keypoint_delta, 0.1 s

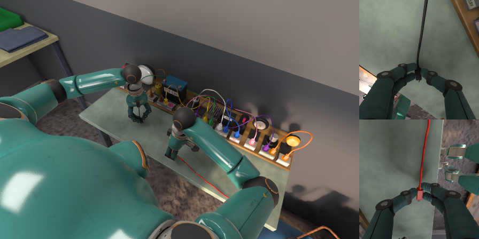R 11 683 388, -10 99 5, -49 0 -87, 7, tips 0 -11 144, 12 11 146, -12 13 146. L -149 685 567, 4 99 -9, 96 -2 27, 7, tips 0 11 144, 12 -12 146, -12 -14 146. Base. Camera 729, 4 77 64, 100 -5 0

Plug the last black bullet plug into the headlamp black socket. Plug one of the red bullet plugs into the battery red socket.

R500464499492497506502499517t500511496i500491497m500489496 L491463498501499505514501510t500493497i500505499m500507498 B500500500
